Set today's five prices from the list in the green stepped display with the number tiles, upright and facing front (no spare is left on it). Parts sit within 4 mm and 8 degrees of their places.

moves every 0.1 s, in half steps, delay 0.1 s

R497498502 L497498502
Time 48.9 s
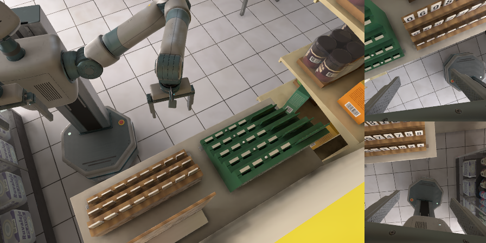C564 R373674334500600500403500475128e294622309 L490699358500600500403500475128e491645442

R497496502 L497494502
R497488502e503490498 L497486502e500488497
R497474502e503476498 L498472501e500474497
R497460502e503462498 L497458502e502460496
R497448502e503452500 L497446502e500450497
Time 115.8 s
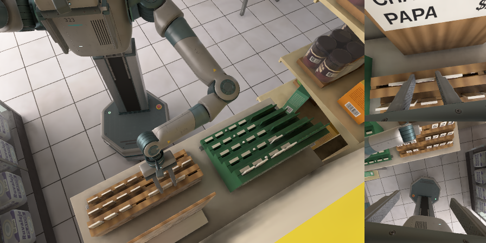C564 R434628372500600500401500486128e352575356 L486747294521590462412500452043e538683373

hold
L497496503500500500490
L497490503500500500490
L497480503
L497468500e502480493
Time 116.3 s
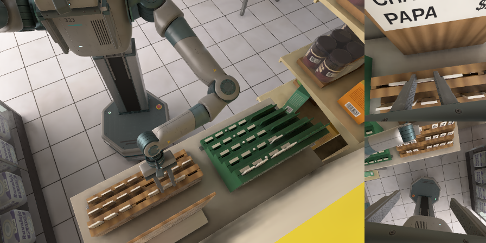C564 R434628372500600501401500486128e352575356 L486746294521590462412500452043e538682373

L497458503
L495442513
L499428525
L517422542
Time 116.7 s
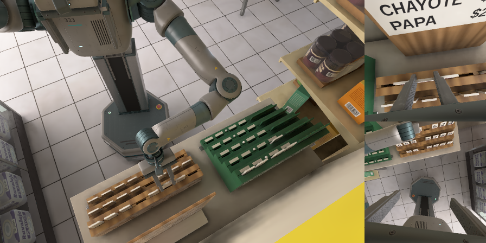C564 R434628372500600501401500486128e352575356 L486738296521590462412500452043e539678373

L540428555
L575446561e568466560
L602462561e583466581
L622474556e585470596
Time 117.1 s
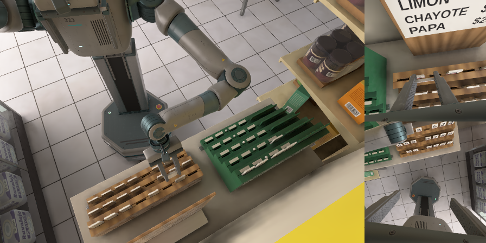C564 R434628372500600501401500486128e352575356 L496728305521590462412500452043e550672382

L629480555e583472605
L631482554e577474611
L628482554e570472612
L629482552e562470612
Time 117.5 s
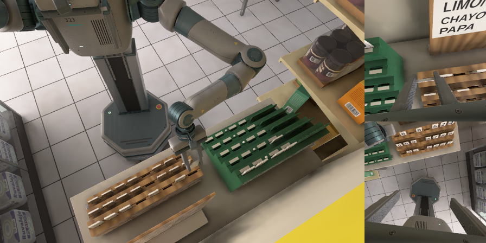C564 R434628372500600501401500486128e352575355 L518725314521590462412500452043e563667400

L629482552
L629482552
L631482554
L631482554
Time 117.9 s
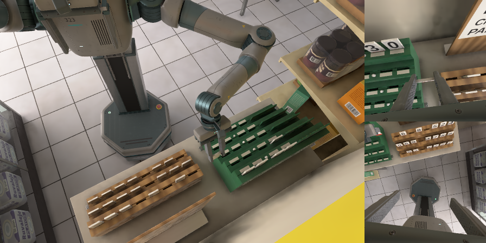C564 R434628372500600501401500486128e352575355 L540722322521590462412500452043e572662419

L631480554
L629480552
L629482552
L629482552
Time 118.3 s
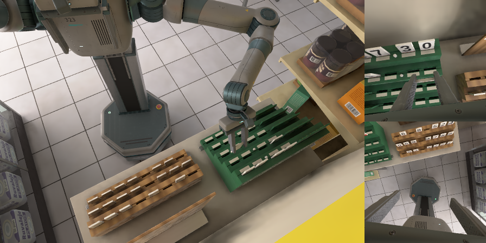C564 R434628372500600501401500486128e352575355 L563720331520590462412500452043e576657437

L630486549
L622498535
L608514517
L578530499
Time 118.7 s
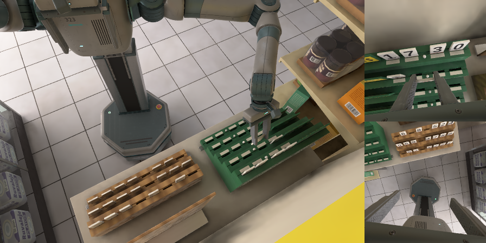C564 R434628372500600500401500486128e352575355 L584719337520590462412500452043e577654447

L550538487
L525538485
L512532492
L503522497
